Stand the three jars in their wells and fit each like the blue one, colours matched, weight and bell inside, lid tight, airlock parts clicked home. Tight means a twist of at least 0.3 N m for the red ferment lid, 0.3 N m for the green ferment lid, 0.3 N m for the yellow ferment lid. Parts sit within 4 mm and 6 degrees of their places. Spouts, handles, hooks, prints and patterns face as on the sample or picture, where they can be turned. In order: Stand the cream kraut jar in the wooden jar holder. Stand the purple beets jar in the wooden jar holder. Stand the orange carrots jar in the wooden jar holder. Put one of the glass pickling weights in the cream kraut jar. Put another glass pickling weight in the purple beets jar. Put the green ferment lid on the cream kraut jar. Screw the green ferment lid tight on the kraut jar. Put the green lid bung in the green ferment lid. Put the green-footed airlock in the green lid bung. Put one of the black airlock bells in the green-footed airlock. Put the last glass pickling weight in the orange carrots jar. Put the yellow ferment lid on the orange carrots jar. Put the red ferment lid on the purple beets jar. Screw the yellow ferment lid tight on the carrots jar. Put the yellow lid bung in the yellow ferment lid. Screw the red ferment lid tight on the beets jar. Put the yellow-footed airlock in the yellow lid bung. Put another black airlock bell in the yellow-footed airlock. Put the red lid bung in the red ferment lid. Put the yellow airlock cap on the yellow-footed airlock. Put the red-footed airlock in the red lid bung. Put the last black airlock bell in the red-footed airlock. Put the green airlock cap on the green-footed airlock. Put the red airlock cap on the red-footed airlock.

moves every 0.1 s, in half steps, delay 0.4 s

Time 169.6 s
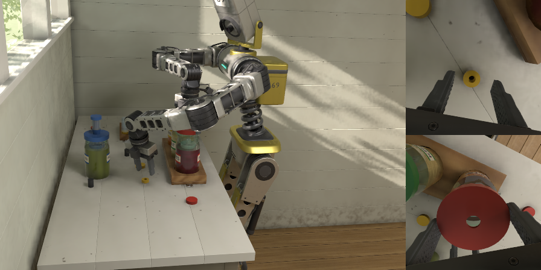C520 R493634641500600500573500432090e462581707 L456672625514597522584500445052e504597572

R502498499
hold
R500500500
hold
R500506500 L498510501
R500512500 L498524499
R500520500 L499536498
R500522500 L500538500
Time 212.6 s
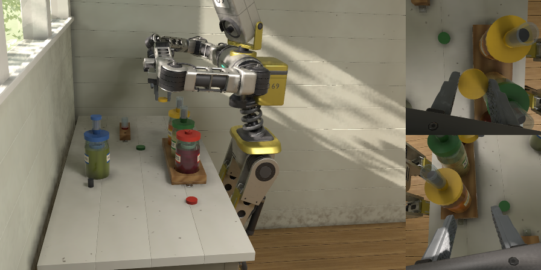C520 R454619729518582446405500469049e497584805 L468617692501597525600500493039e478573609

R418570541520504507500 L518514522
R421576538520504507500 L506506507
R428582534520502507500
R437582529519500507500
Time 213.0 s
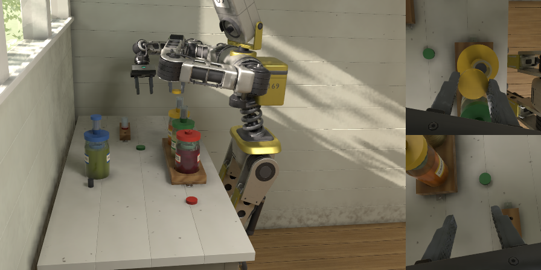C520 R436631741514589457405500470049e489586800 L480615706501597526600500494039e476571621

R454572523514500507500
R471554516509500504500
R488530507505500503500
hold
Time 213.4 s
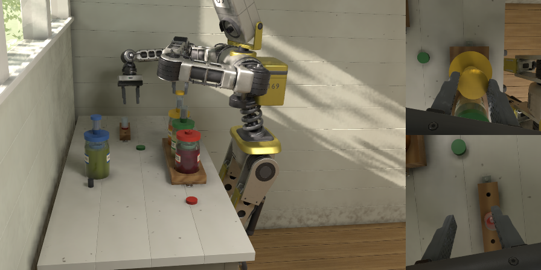C520 R421648749510595470404501471049e480591793 L481617708501597526600500494039e476572622

R500500500
hold
R500504500 L500502500
R498522501 L500510500
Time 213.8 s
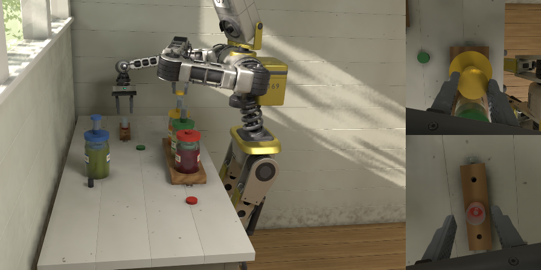C520 R415657752508597475404500471049e478593790 L481617708501597526600500494039e476572622

R498540501 L500520500
R499548498 L500524500
R499546498 L500526500
R500530500 L500526500
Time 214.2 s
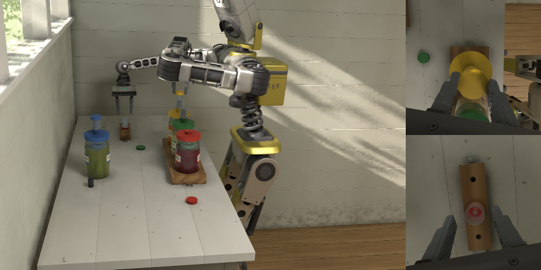C520 R415658752507597475404500471049e478594790 L481617708501597526600500494039e476572622

R500514500 L500524500
R500504500 L500528500
L500532500498500499500
L500532500
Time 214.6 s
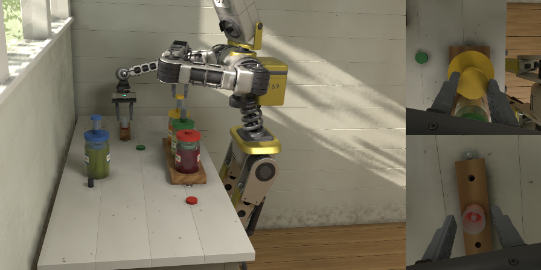C520 R415667752508597475404500471049e477597788 L481622708501596526600500494039e476575622

hold
hold
hold
hold
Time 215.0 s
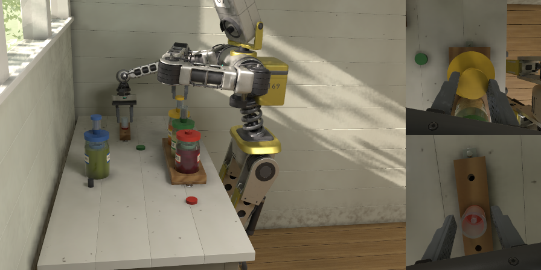C520 R415668752507597475404500471049e477598788 L481622708501596528600501494039e476575621

R496500501
hold
R496502501
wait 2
R498502501500500500460 L500518500
R498502501500500500460 L500508500
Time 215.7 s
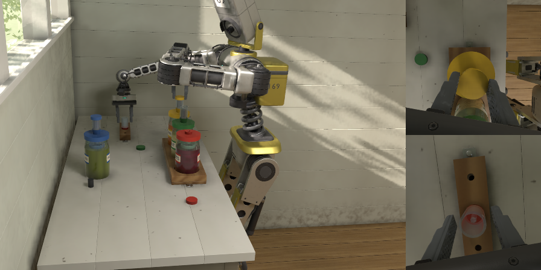C520 R415668752507597475404500471049e477598788 L481622708501596528600501494039e476575621

R499502502500500500465 L500500500
L500496500
hold
hold
R500488500 L500496500500500500519
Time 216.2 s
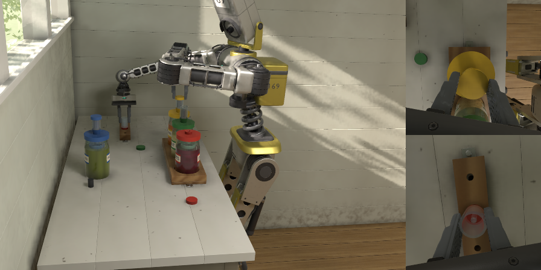C520 R415668752507597475404500471030e477598788 L481622708501596527600500494039e476575622

R501474498
R505456486
R511448472 L500498500
R521440449 L500482500
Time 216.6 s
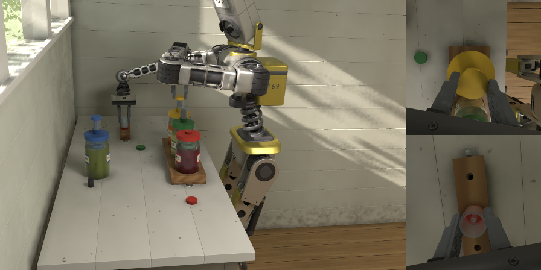C520 R415668752507597475404500471030e477597788 L481622708501597526600500494039e476575622

R533440429 L499468496500498500486
R538442419e494476500 L490468478502492499500
R540446417499498498500 L475478455506486500500
R544448416 L464486429512482499500
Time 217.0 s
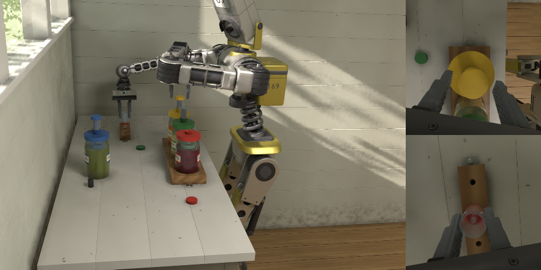C520 R417659748507597476404500471030e478594790 L481621708501597526600500494058e476574622

R546448415 L462492411516480500500e529516385
R548450415 L462502403519480501500e542522379
R550452414 L463510400517480502500e552532385
R550456416 L462518403515482502500e560538393
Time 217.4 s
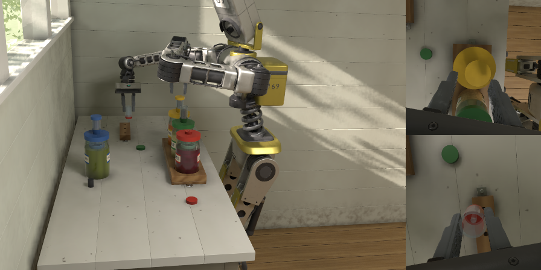C520 R425646731507597476405500470030e477590789 L478615702499596529600500501044e478573611

R553458418 L458522404515482502500
R554460417 L454528407513482503500
R556460417 L453532409511482503500
R556464417 L451536410511484503500
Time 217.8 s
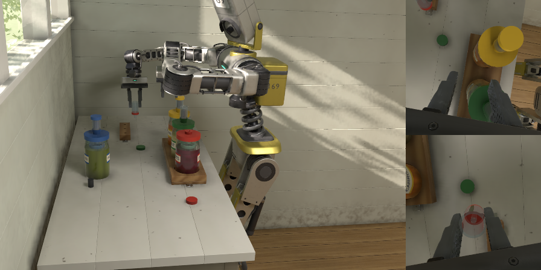C520 R435636713507597476405500470030e472587784 L470616681493591541599500516044e489579586

R559466418 L448540413509484504500
R561468418 L444544416507484502500
R563470417 L441546420505484503500
R565472418e474472424 L438550423503484503500
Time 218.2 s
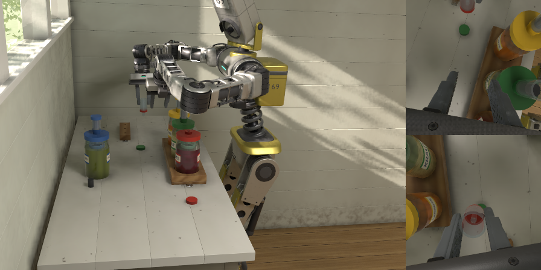C520 R447627695508597476405500470030e465584775 L460622661486586548596500529044e504587570

R568476420 L437552426502484501500e515514494
R568480420 L434554431500482500500
R570484419 L432558438498482501500
R570490421 L429564442498484499500
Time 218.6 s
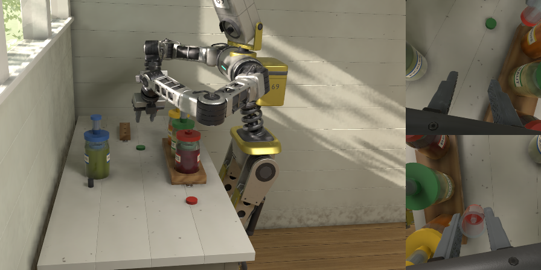C520 R460620678508597476405500470030e459580760 L448631643478583551592500540044e513592565

R570494421 L425562445495484497500
R571502423498502501500 L423564452495482497500
R567510426 L422566457493480498500
R552514440 L423568460493478498500
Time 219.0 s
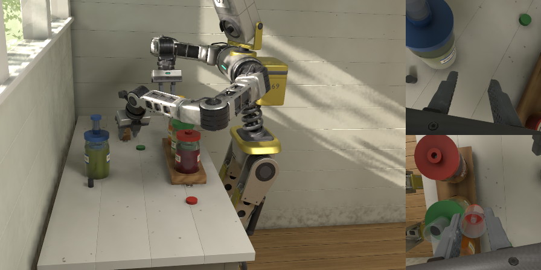C520 R475616660508597476405500470030e456575741 L434643629472583548586500551044e511596567

R536516457 L427566466495476497500
R517510479 L443554474498478499500
R506504492 L464536481498482501500
R500500500 L483518490498488501500
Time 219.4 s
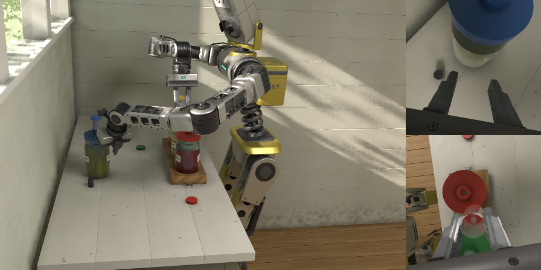C520 R490617644507597475404500471030e458573722 L418657618468586541579500562044e502601575

L493506498
hold
hold
hold
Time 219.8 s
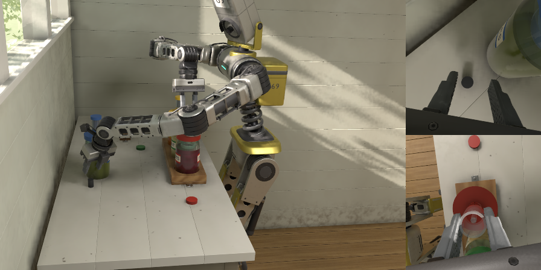C520 R493619640507597475404500471030e458573719 L407668612464587535569500572044e497605582

hold
hold
R501498498
hold
hold
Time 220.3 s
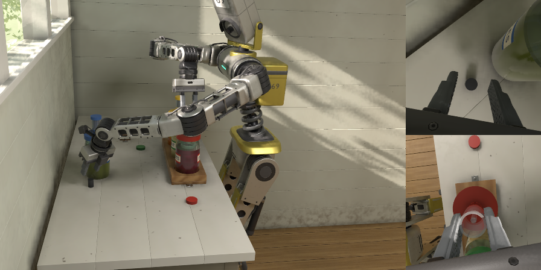C520 R493619640507597475404500471030e458573719 L407668612464587534568500573044e497605582

hold
R501514502 L501516502
R501526502 L499532502
R501532502 L499540502
R500532500 L500534500
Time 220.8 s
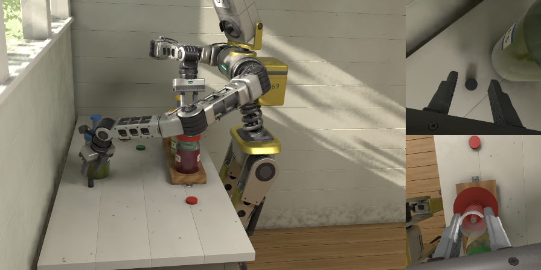C520 R493619640507597475404500471030e458573719 L407668612464587534568500573044e497604582

R500532500 L502524499
R500532500 L500512500
R500528500
R501534502502500499500
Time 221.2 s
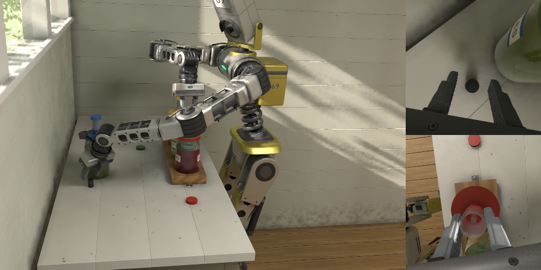C520 R494625640507597475404500471030e458576719 L407675613464587534568500573044e496608585

hold
R500534500
hold
hold
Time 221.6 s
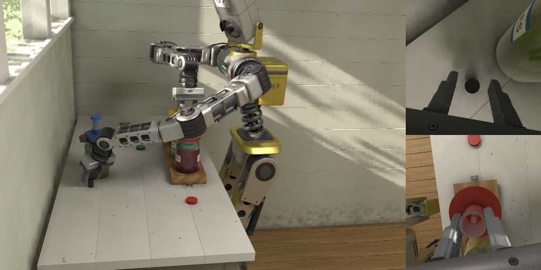C520 R494627640507596473404499471030e458578719 L407676613463587534568500573044e496608585

hold
hold
L497502497
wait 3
R500520500 L498502499500500500471
R500508500
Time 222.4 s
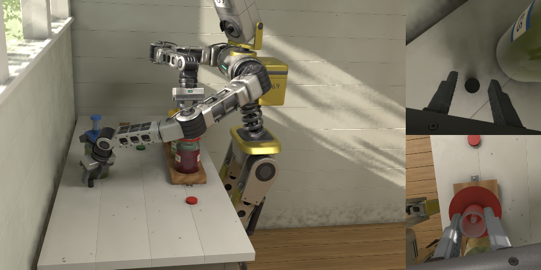C520 R494627640507596474404499471030e458578719 L407676613463587534568500573044e496609586

R500502500 L499502498
R501496502
hold
L500500500500500500495
hold
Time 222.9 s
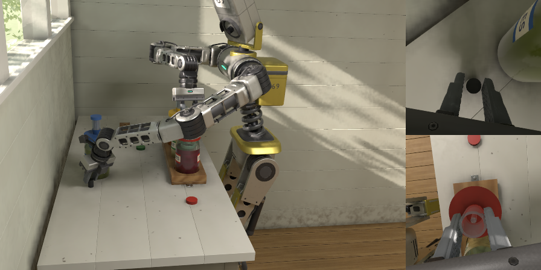C520 R494627640507597475404499471030e458578719 L407677612463587534568500573019e496609585

hold
hold
hold
L501500502
L503500503
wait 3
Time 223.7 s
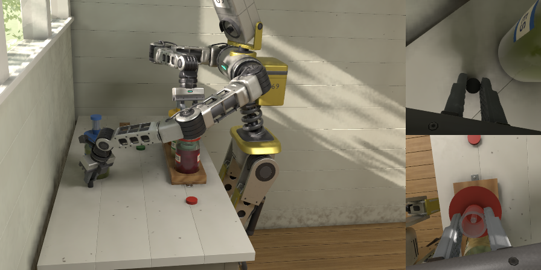C520 R494627640507597475404499471030e458577719 L407677612463587534568500573019e496609585

R500496500500500500520 L500488500
L500472500500504500500
L504454501500512500500
R501498502 L514440505502520499500
R501486502 L533424506500528500500
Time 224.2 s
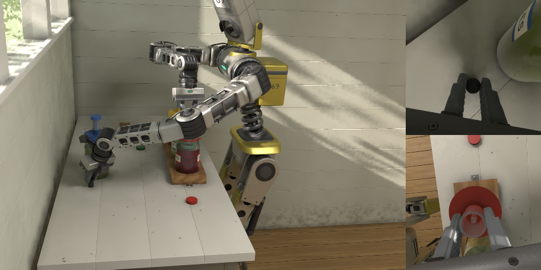C520 R494627640507597475404499471030e458577719 L407676613464587534568500573019e496608585

R500470500 L550414507500534500500
R499460498 L565414512500534500500
R497460503502500499514 L574418515502534499500
R480466518504498501500 L581426518501534498500
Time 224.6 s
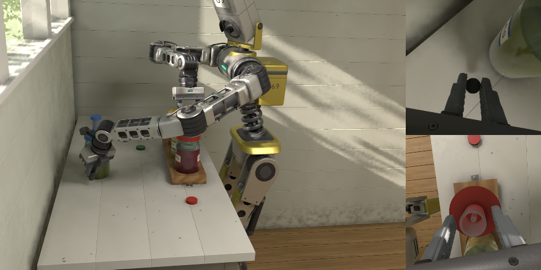C520 R494626640507597475404500471050e458576719 L409666613467587538576500566019e498603580

R458476536509496502500 L584430519499532498500
R434490555511494503500 L585434525500530500500e542466464
R416504566511494503500 L588434526502528499500e539468469
R414516573511494503500 L588436528501528498500
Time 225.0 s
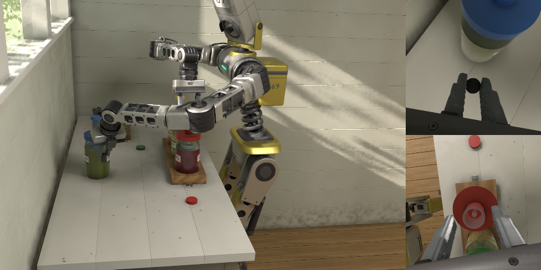C520 R493618641507597476404500471064e458572720 L423648616477586545589501545019e506596570

R417528578511494503500 L587438531499530498500
R426538580511496503500 L589440532499530498500
R430544581509498504500 L590442534502530499500
R437552581507500504500 L591446538502530499500
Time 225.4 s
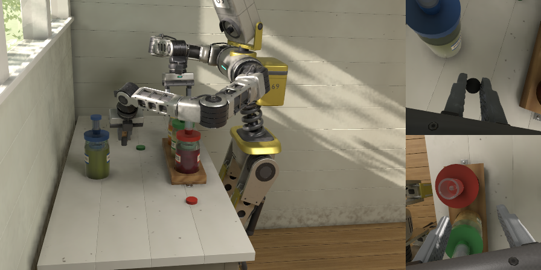C520 R478617653506598483406500467064e456573733 L442634621487587548597501525019e515590563

R443558581507502502500 L591448540501532498500
R449564580507504502500 L592452542499534498500
R454568576505504503500 L594460543499534498500
R459576573505504503500 L594472543501536498500e503488497
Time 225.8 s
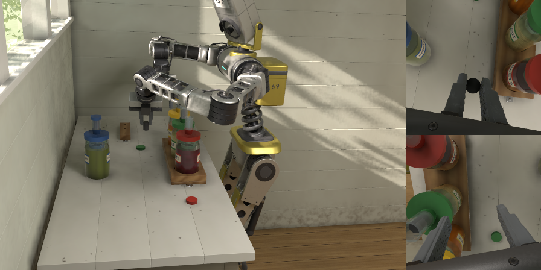C520 R462625670504599490407500464064e456578749 L460621627497587550600501504019e521586560

R461580570505506503500 L591486538501536498500e502488499
R464586566505506503500 L572500528502528499500
R467590561505504503500 L551508520500520500500
R471594553504502501500 L527506509499512498500
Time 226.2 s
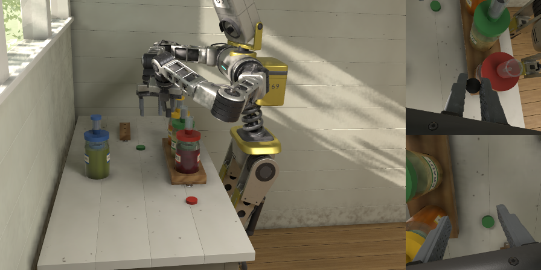C520 R452639687502600494406500467064e460585763 L480612636510587548598500479019e523583559

R471592547504502501500 L509502504
R478578535
R485556523503502503500
R492528510
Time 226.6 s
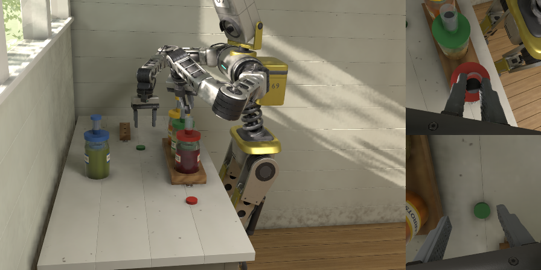C520 R444658700501600498405500470064e464592771 L494612642519587546592500461019e523583559

R499510502
hold
hold
R500514500 L498510501
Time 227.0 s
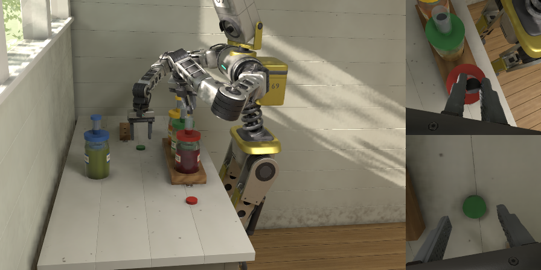C520 R440673707500600500404500471064e465597772 L494612642520587546592500460019e523583559

R498530501 L498522501
R500538500 L499528502
R500534500 L498528501
R500524500 L500524500
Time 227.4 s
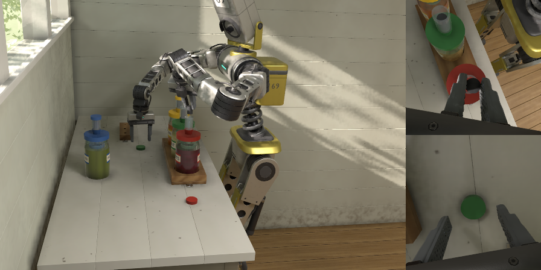C520 R440673707500600500404500471064e466598771 L494612642520587546592500460019e522583559

R500512500 L500520500
L500510500
L500504500
hold
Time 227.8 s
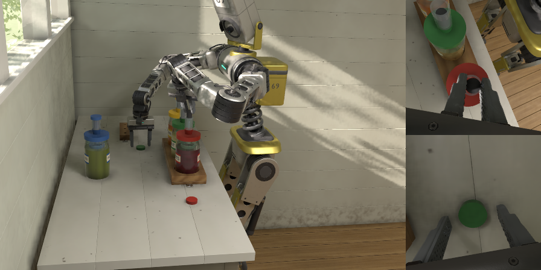C520 R440681707500600500404500471064e466601770 L494618642520587546592500460019e523586559

R500500500500500500460 L500500500500500500512
R500500500500500500460
R500502500500500500460
R500502500500500500490
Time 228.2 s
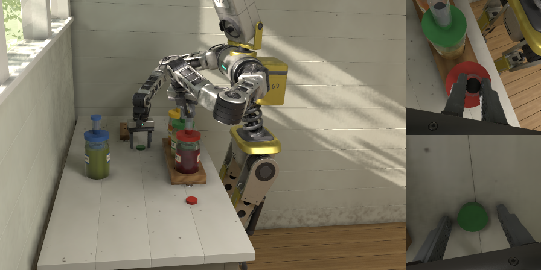C520 R440681707500600500404500471064e466601770 L494620642520587546592500460019e523586559

R500502500500500500490
R500502500499500498490
hold
R500502500500500500500
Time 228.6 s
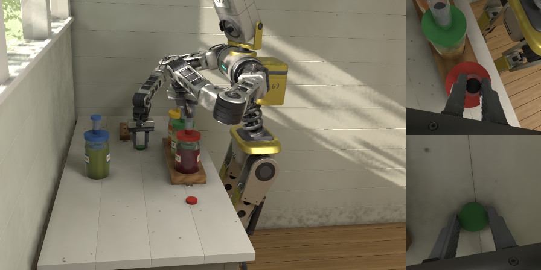C520 R440681707500600500404500471038e466601770 L494620642520587546592500460019e523586559

hold
hold
R502488499 L500490500
R502472499 L499484496500500500533
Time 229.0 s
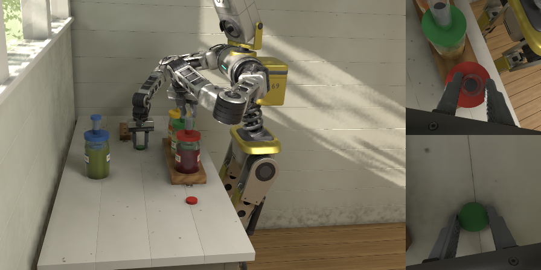C520 R440681707500600500404500471038e466601770 L494620642520587546592500460031e523586559

R501450498 L493496481493500504500
R507434496500498500500 L488514462486500508500
R516414490 L483536438482500509500
R524402483500496500500e493454506 L483552422481502507500
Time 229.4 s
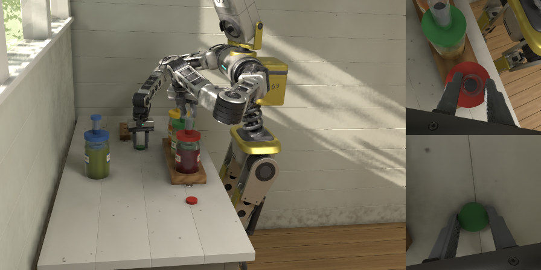C520 R440680707500600500404500471038e466600770 L494618642520587546592500460031e523586559

R531398477e492450500 L487564414483502507500
R536400474501496498500 L494570417485500506500
R542404470501496498500 L502574423489500505500
R545408467500494500500 L508576428491500505500
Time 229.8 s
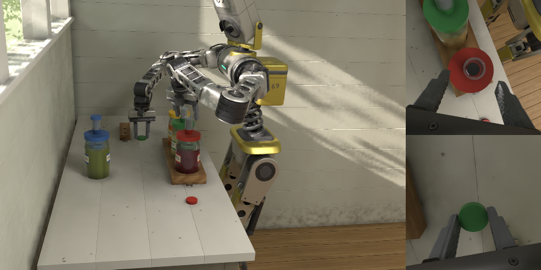C520 R442664706500600500405499470038e465593773 L491623632515592537592500460064e529586557

R548410464 L513578432
R554412463499496498500 L516580438496500501500
R559418459 L521582440
R563424456 L524582444498498501500
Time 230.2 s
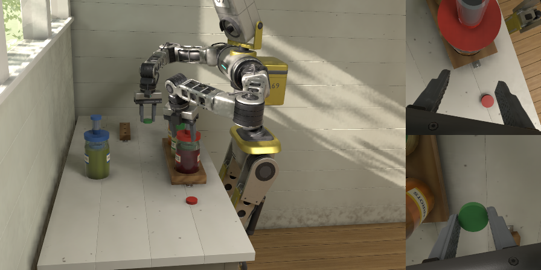C520 R451643700500600500406500467038e463583770 L490638615512595528592500460064e542587555

R568432451e486452440 L526582450
R573444447502504499500 L525580456
R578468444500508500500 L522566465499500502500
R580490443500508500500 L515548477497500503500
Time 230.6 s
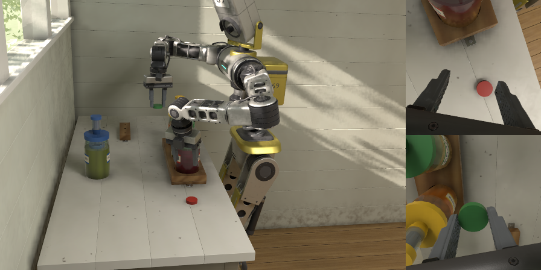C520 R462625692500600500406500465038e460575762 L494655602512596526592500460064e551587554

R566504453499506498500 L508526490
R547512467499506498500
R524510483
hold
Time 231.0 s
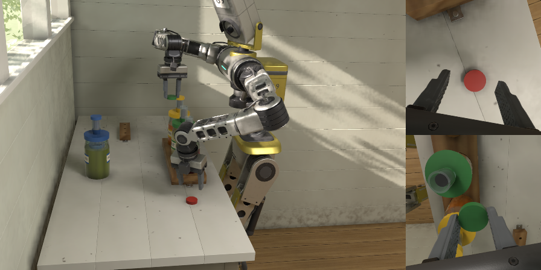C520 R478615680500600500405500468038e457567746 L499671593510596525592500460064e554587554

hold
hold
hold
R499510498 L498516501
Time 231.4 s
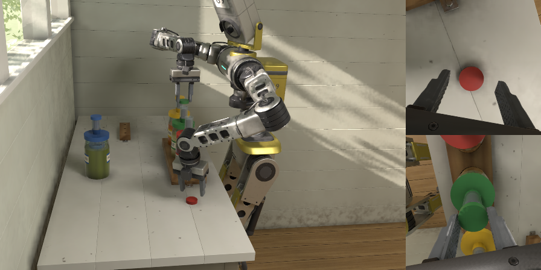C520 R487616674500600500404500471038e457567740 L500673592510597524592500460064e554588554

R499520498 L498532501
R500526500 L498538501
R500526500 L500534500
R500526500 L500522500
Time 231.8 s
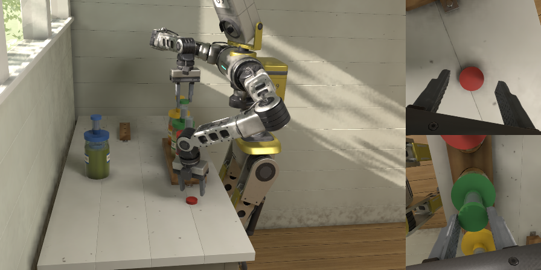C520 R487617674500600500404500471038e457567740 L500673592510597524592500461064e554588554

R500524500 L500510500
R500528500 L500504500
R500532500
R500532500
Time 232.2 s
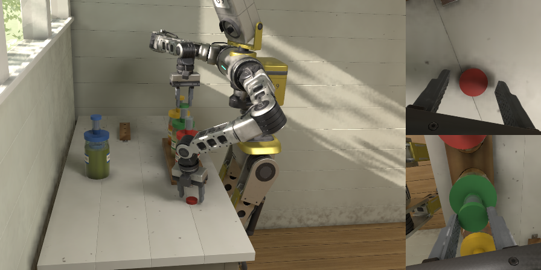C520 R487622674500600500404500471038e456570739 L500681593510596524592500460064e551591555

hold
hold
hold
hold
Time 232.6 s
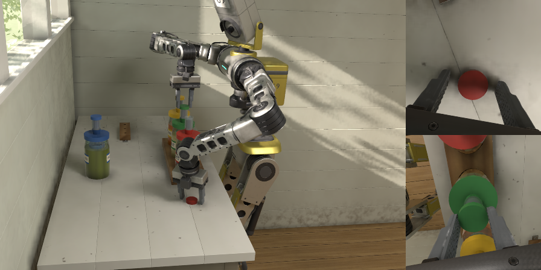C520 R487623674500600499404500471039e456570739 L500681593510597524592500461064e551591555

hold
L497498497
hold
L498500499
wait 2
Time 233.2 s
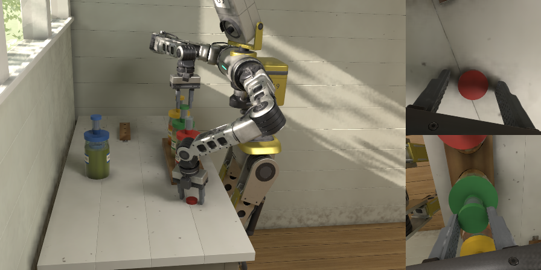C520 R487623674500600499404500471038e456570739 L500681593510597524592500460064e551591555

R498516501 L498502501500500500460
R498506501 L498502499500500500460
R498500501 L498500499499500498460
R500496500 L500500500499500498490
L500500500500500500490
